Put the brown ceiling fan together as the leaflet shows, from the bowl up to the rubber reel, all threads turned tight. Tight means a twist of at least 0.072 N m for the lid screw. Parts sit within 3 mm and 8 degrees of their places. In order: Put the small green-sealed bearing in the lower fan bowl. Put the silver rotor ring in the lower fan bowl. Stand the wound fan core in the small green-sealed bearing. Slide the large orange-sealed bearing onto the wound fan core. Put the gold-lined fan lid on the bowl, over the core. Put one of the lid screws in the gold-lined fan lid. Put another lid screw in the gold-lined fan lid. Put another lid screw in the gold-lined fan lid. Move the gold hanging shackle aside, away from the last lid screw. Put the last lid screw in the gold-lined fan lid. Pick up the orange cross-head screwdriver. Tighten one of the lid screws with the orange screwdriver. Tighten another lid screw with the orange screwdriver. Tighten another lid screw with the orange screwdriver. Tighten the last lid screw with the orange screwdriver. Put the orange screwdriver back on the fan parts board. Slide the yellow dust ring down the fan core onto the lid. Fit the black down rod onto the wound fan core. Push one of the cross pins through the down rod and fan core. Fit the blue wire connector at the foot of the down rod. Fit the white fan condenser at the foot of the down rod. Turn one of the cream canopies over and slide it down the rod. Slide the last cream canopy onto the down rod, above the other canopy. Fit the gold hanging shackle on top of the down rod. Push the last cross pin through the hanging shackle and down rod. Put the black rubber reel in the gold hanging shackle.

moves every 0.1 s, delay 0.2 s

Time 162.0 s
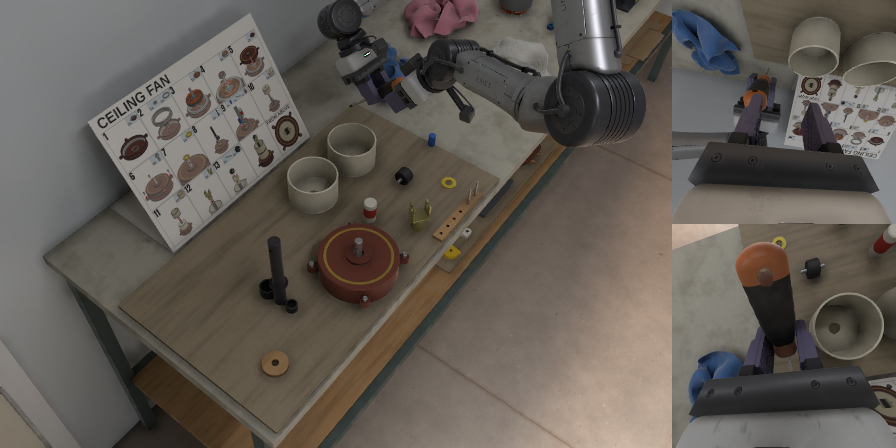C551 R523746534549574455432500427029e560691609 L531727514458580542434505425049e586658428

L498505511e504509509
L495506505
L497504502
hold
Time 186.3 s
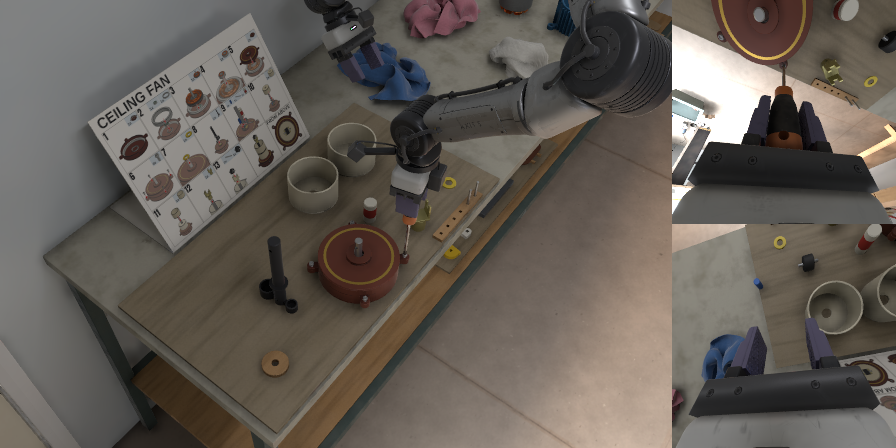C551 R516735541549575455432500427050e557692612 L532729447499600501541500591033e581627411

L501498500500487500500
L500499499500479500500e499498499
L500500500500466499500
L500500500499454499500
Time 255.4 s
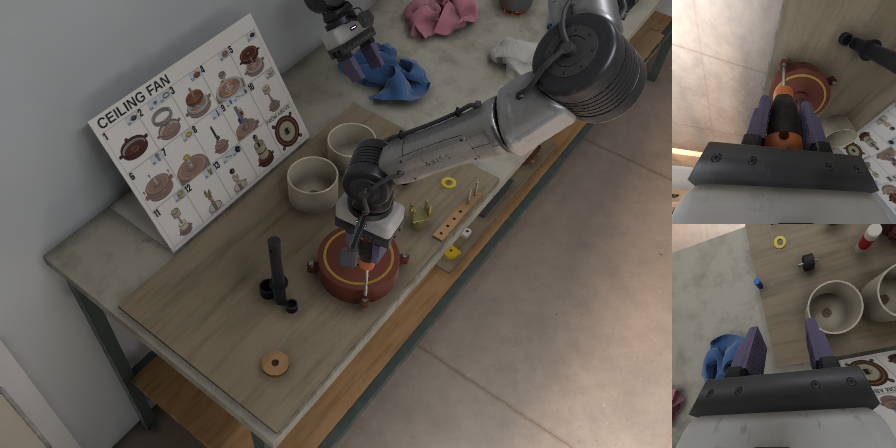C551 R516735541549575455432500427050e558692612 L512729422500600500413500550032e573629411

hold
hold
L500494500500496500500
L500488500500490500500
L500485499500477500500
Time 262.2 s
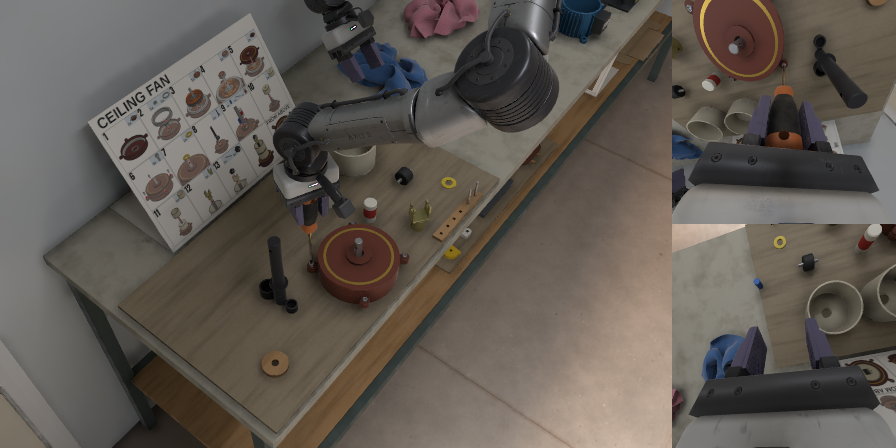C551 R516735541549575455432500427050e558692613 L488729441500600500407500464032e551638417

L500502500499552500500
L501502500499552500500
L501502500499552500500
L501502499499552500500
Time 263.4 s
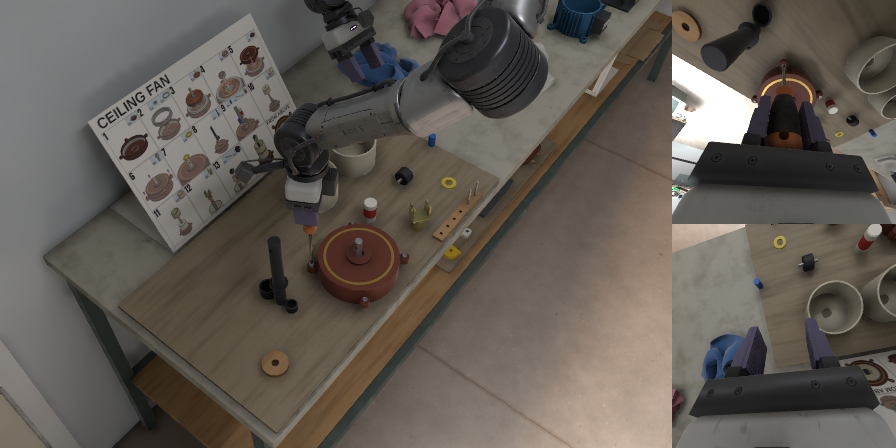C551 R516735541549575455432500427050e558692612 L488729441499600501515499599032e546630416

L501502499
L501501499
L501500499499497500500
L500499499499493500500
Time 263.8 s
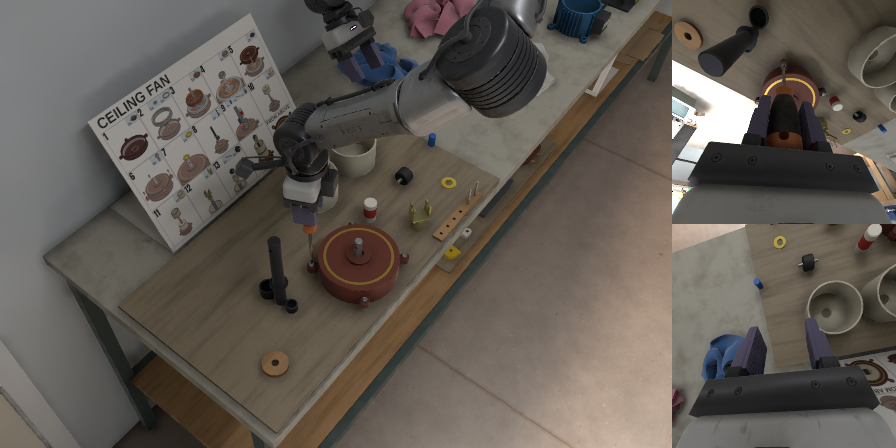C551 R516735541549575455432500427050e558692612 L488729441500600500523500597032e545630416

L500498499499487500500
L500499499499479500500
L500500499499466500500e501501500
L500500500499454500500
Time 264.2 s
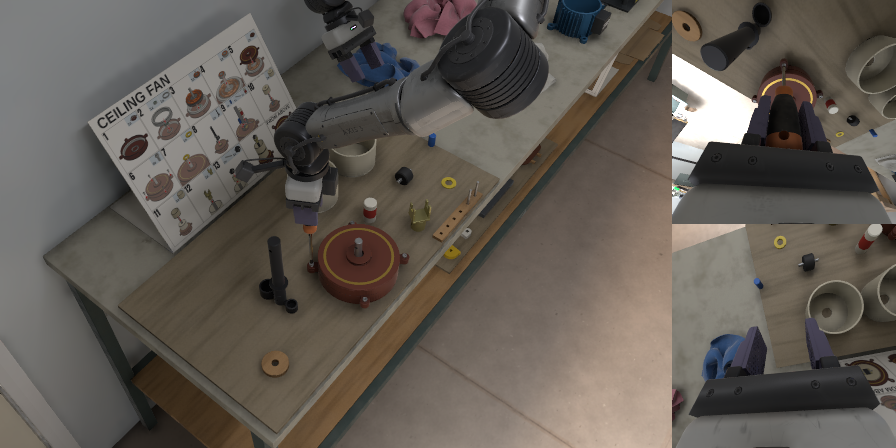C551 R516735541549575455432500427050e558692612 L488729441499600500516500599032e546631416

L500500500499448500500
L500500500500447500500
L500500499500446500500
L500500500500446500500
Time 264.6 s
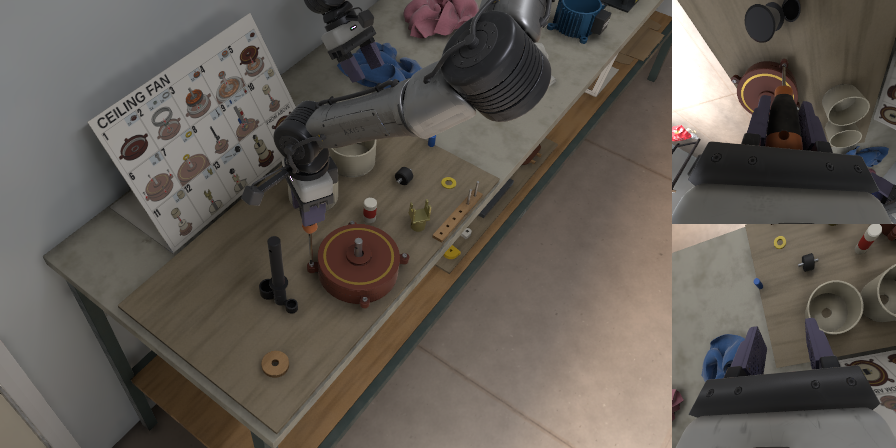C551 R516735541549575455432500427050e558692612 L488728441499600499450500587032e547632416

L501500500499446500500e503504501
L501500500499446500500
L500500499500446500500
L500501500500446500500
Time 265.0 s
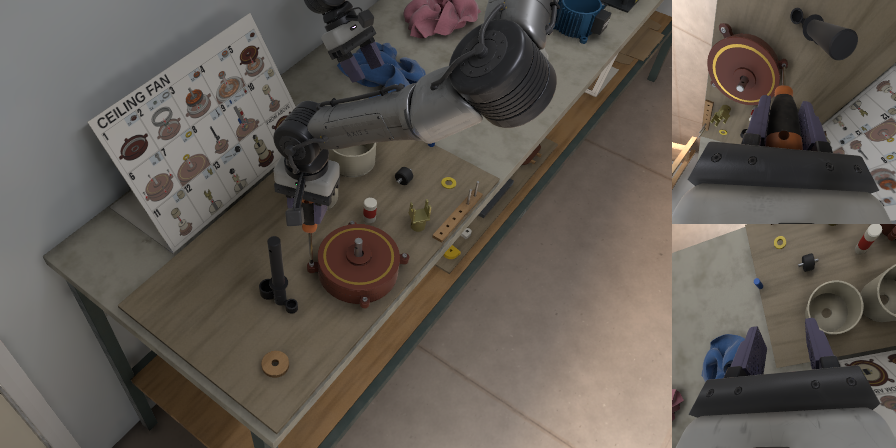C551 R516735541549575455432500427050e558692612 L488728441500600499403500523032e550635416

L500500500500446500500
L500500500499446500500e503504501
L500500500499446500500
L500500500500446500500
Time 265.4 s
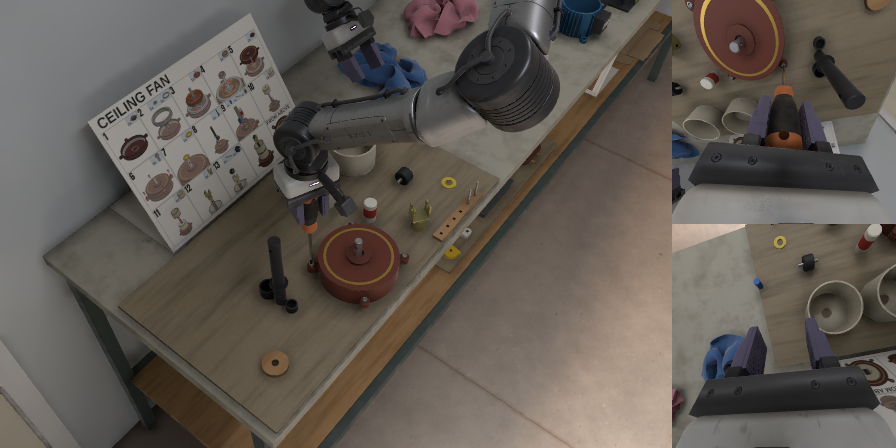C551 R516735541549575455432500427050e558692612 L488728441500600499412500452032e552638417

L501500500500446500500
L500500500500446500500
L500500500500446500500
L500500500500446500500e503505502
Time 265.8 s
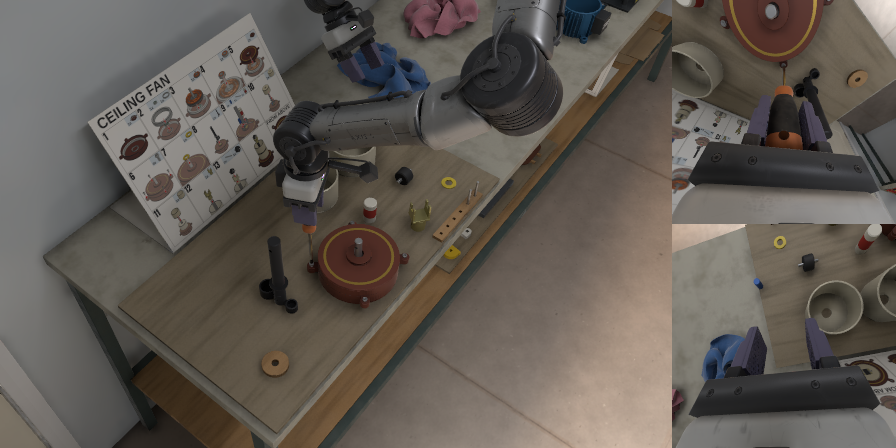C551 R516735541549575455432500427050e558692612 L488728441500600500486500401032e554641418

L500500500499446500500
L500500500499446500500
L501501500500447501500
L501500500500450501500e505505502
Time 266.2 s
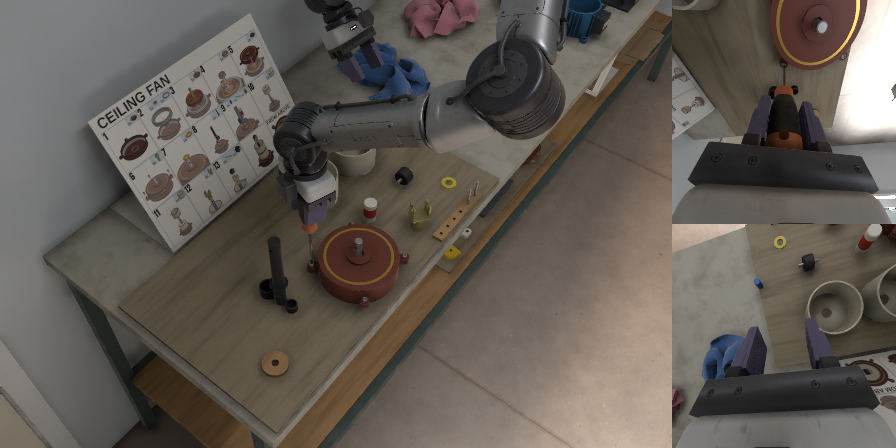C551 R516735541549575455432500427050e558692612 L488728441501600500563499423032e556643419

L500500499500461500500
L499500499500474500500
L500502500500487500500
L500503500499498500500
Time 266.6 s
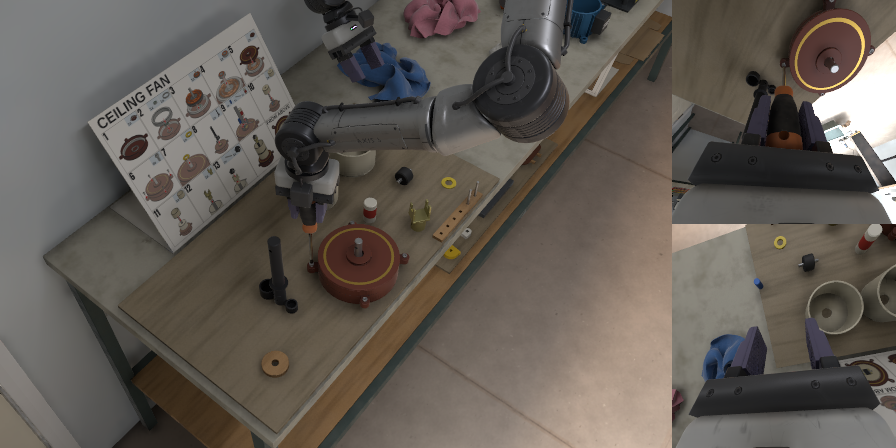C551 R516735541549575455432500427050e558692612 L488729441500600500599500484032e558646420

L500503500499508500500
L501503500499518500500
L501503500499532500500
L500502499500544500500
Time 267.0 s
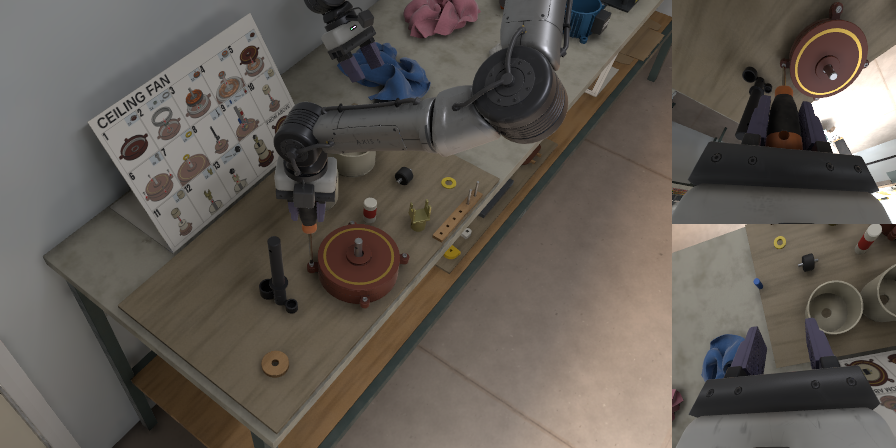C551 R516735541549575455432500427050e557692612 L488729441500600501600500491032e558647420

L500502499500549500500e494493497
L501502500499551500500
L501502500499551500500
L501502500499551500500
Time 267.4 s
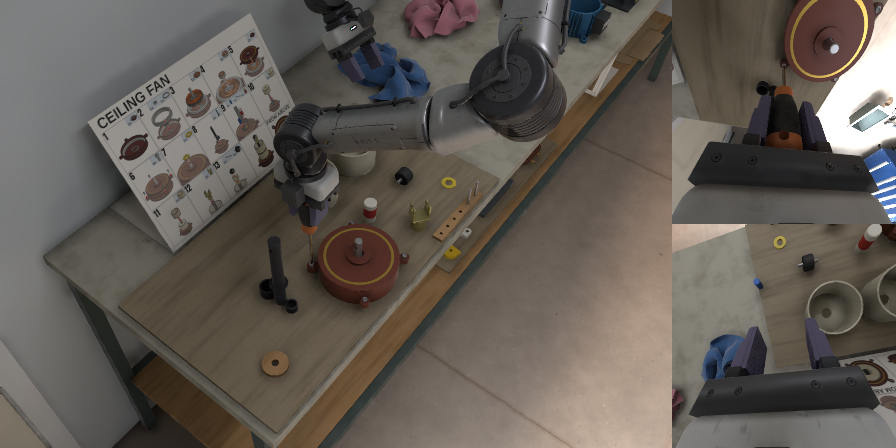C551 R516735541549575455432500427050e557692613 L488729441500600501578500437032e557644420

L500502499500552500500e493493498
L500502499499552500500
L500502500499552500500
L501502500499551500500
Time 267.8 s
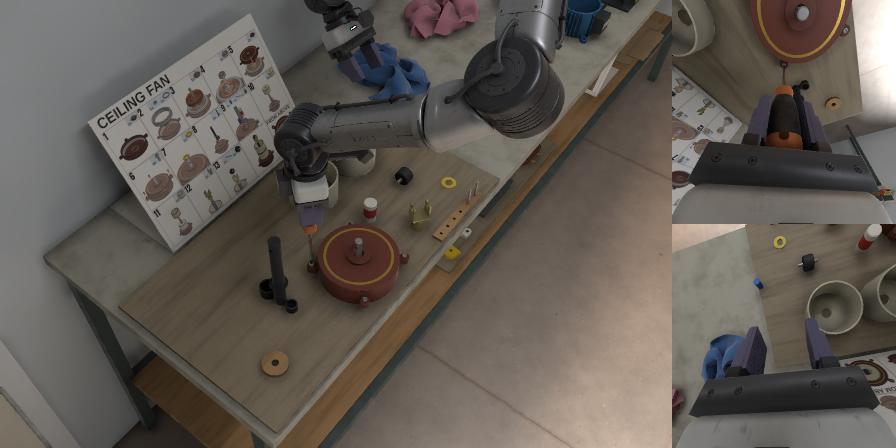C551 R516735541549575455432500427050e558692612 L488729441500600501512500401032e554641418

L501502500499551500500
L501502500499552500500
L500502500499552500500e493493498
L500502499499551500500
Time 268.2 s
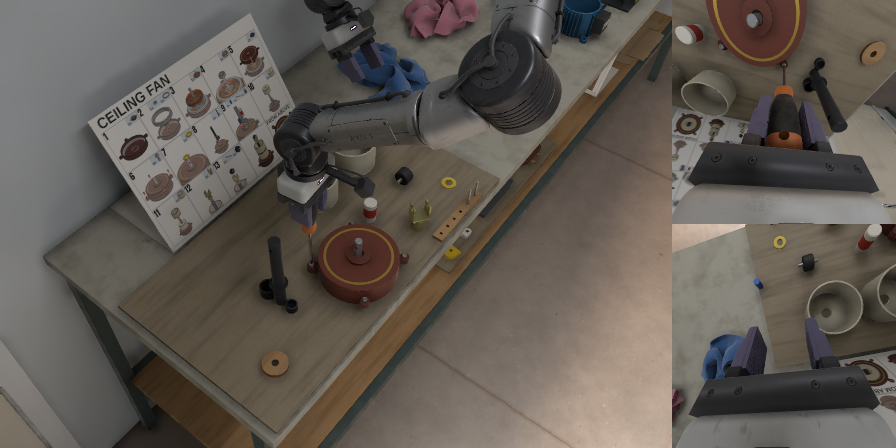C551 R516735541549575455432500427050e558692612 L488729441500600500439500421032e553639418

L500502499499551500500
L501502499499552500500
L501502500499552500500
L500502500499552500500e493492499
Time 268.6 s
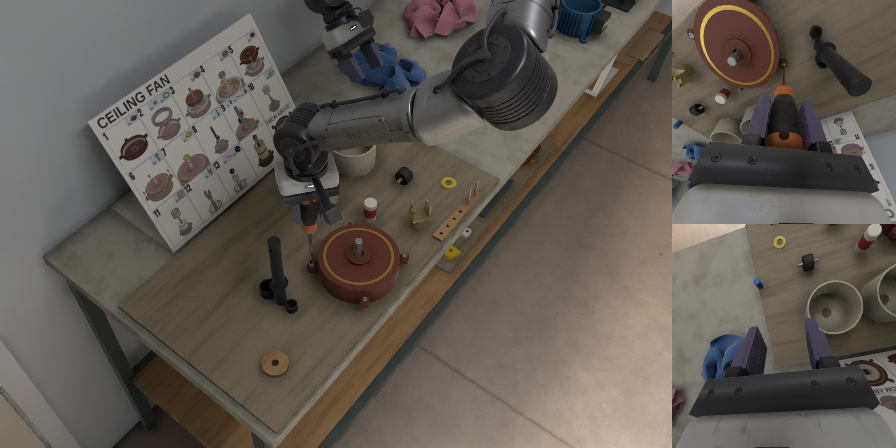C551 R516735541549575455432500427050e558692613 L488729441500600500401500485032e551636417

L500502499499551500500
L500502499499551500500
L501502500499552500500
L501502500499552500500
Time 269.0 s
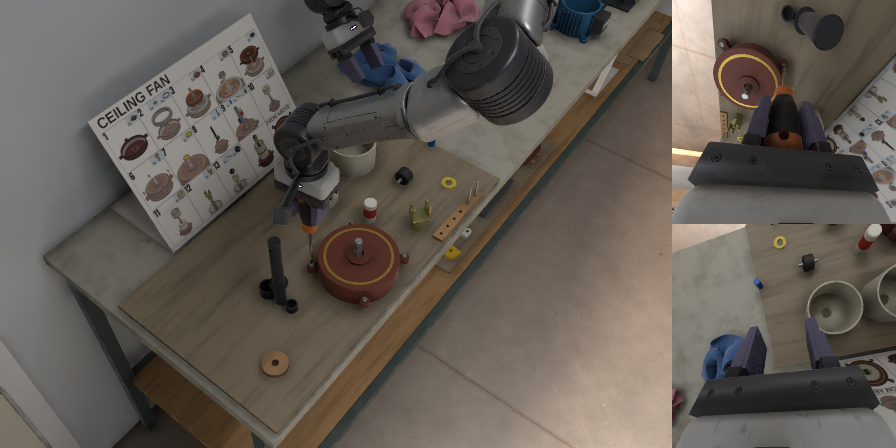C551 R516735541549575455432500427050e558692613 L488729441500600500419500559032e548633416

L501502499499550500500
L500502499499547500500
L500502499499537500500
L500502499499525500500e495495500
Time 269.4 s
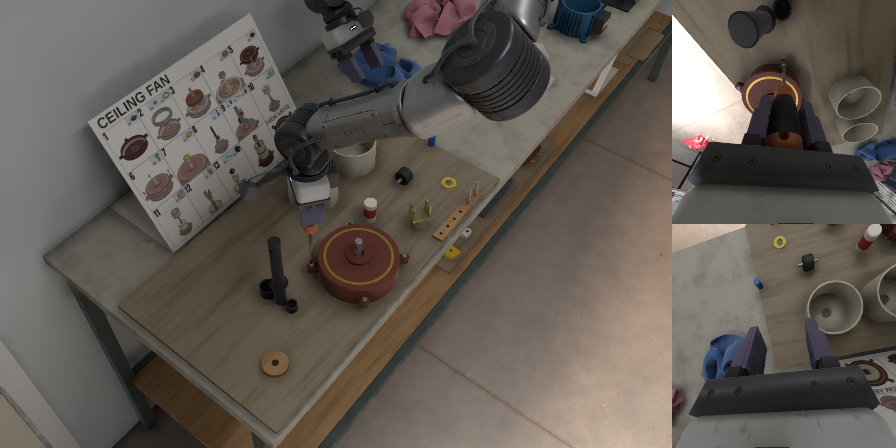C551 R516735541549575455432500427050e558692612 L488729441499600500483500598032e547631416

L501502499499513500500
L501502499499505500500
hold
hold
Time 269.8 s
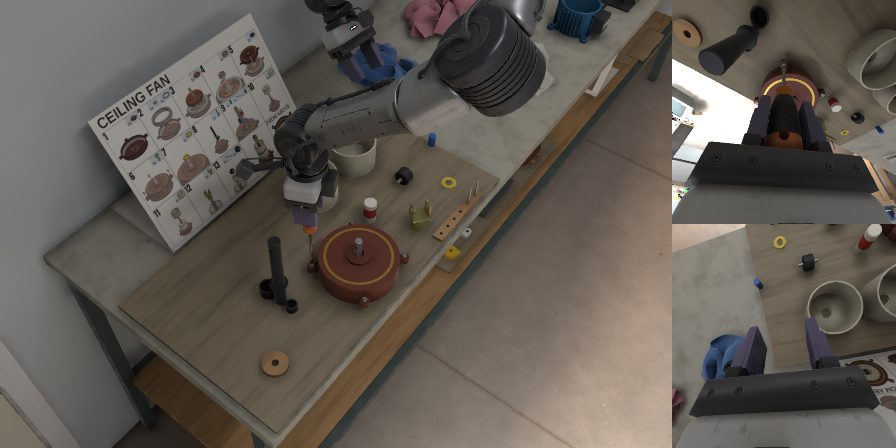C551 R516735541549575455432500427050e558692612 L488729441499600501522500598032e545630416

L500500499499497500500
L500499499499494500500
L500498500499487500500
L500499499499479500500
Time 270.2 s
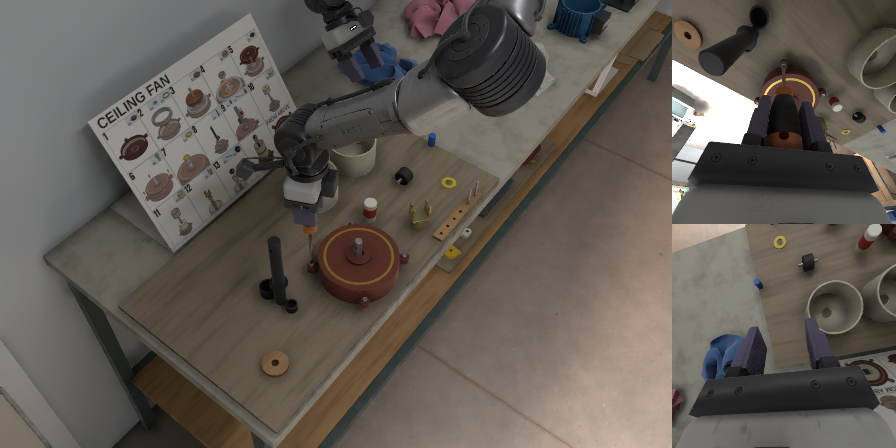C551 R516735541549575455432500427050e558692612 L488729441499600500521500598032e545630416

L500500499499467500500
L500500499500455500500
L501500500499448500500
L501500500499446500500
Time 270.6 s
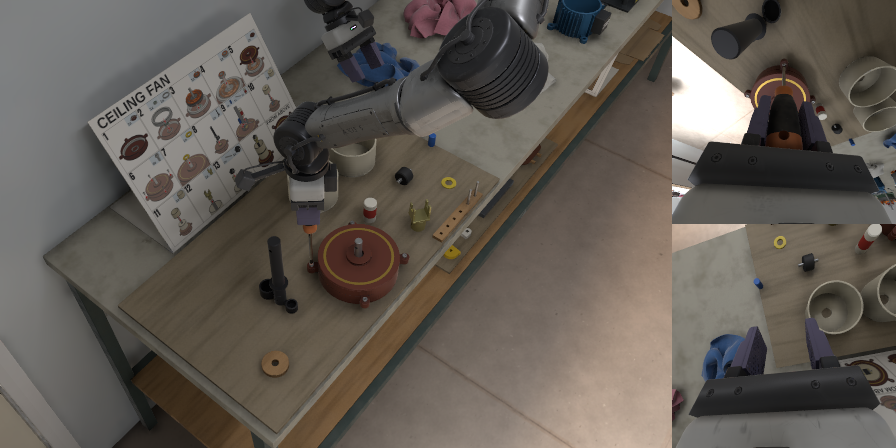C551 R516735541549575455432500427050e558692612 L488729441499600500488500599032e546631416

L500500500500446500500e503504501
L500500500500446500500
L500500500500446500500
L501501500500446500500
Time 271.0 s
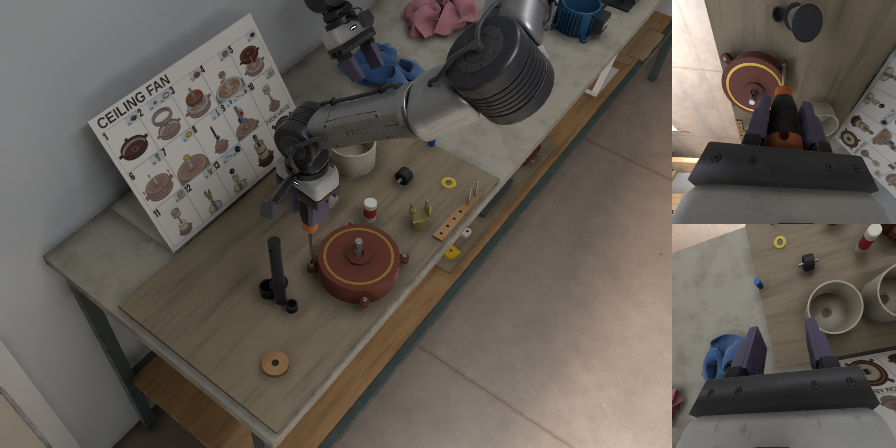C551 R516735541549575455432500427050e558692612 L488729441499600499426500568032e549633416

L500500500500446500500
L500500500499446500500e503505501
L500500500499446500500
L500500500500446500500
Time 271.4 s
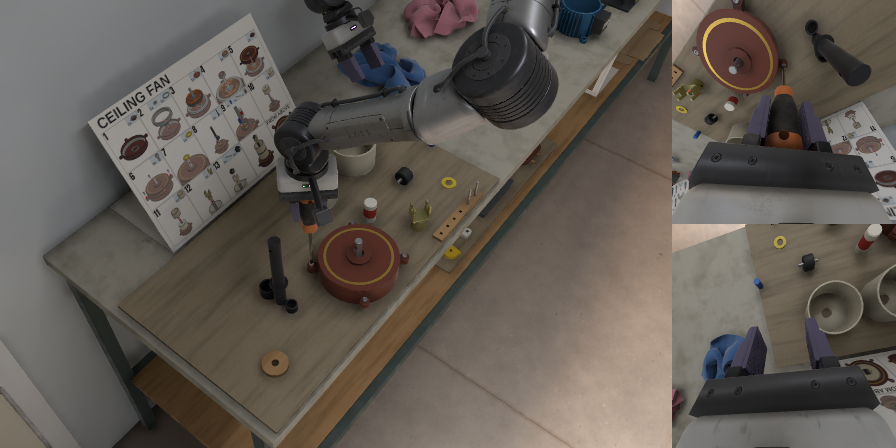C551 R516735541549575455432500427050e557692612 L488729441500600499400500492032e551636417

L500500500500446500500
L500500500500446500500e503505502
L500500500500446500500
L500500500500446500500
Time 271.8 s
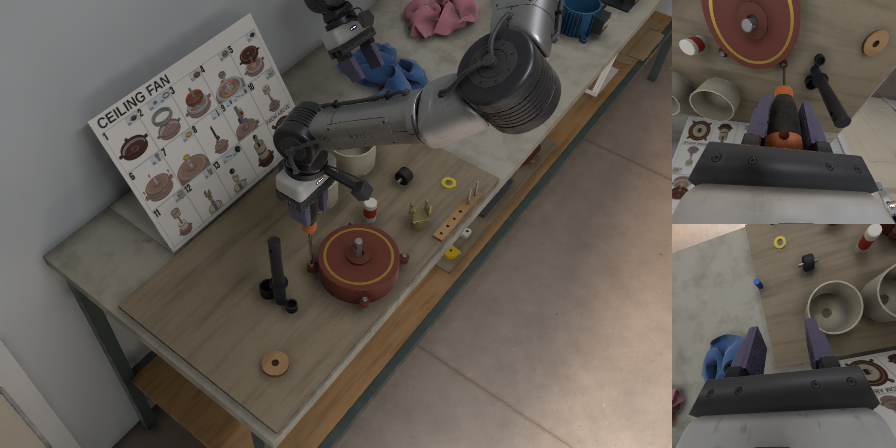C551 R516735541549575455432500427050e558692612 L488729441501600499447500415032e553639418

L500500500500446500500
L500500500500446500500
L500500500500446500500e504505501
L500500500499446500500
